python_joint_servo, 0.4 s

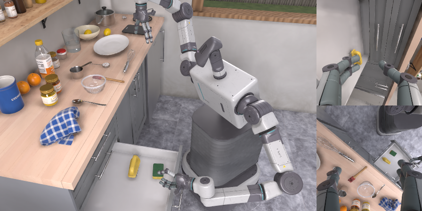R joints 46 143 4 88 -36 116 93, 402 -397 720, 0 0 -100, 0 100 0, 126, tips 0 -75 146, 12 74 147, -12 74 147. L joints 28 54 -31 108 -58 27 -81, 621 133 207, 49 -83 -27, 14 -23 96, 43, tips 0 30 145, 12 -29 147, -12 -29 147. Torso joints 56. Camera 1087 818 1312, -43 -66 -61, -84 55 0
right.servo_j([0.804, 2.501, 0.078, 1.537, -0.621, 2.017, 1.619])
right.gripper.move(0.126)
right.move_thumb(0.000, -0.075, 0.146)
right.move_index(0.012, 0.074, 0.147)
right.move_middle(-0.012, 0.074, 0.147)
left.servo_j([0.491, 0.951, -0.544, 1.880, -1.006, 0.465, -1.411])
left.gripper.move(0.043)
left.move_thumb(0.000, 0.030, 0.145)
left.move_index(0.012, -0.029, 0.147)
left.move_middle(-0.012, -0.029, 0.147)
torso.move(0.056)

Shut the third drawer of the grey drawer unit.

right.servo_j([0.802, 2.502, 0.079, 1.537, -0.621, 2.016, 1.619])
left.servo_j([-0.068, 0.956, -0.113, 2.007, -0.806, 0.538, -1.730])
left.move_thumb(0.000, 0.031, 0.145)
left.move_index(0.012, -0.030, 0.146)
left.move_middle(-0.012, -0.031, 0.147)
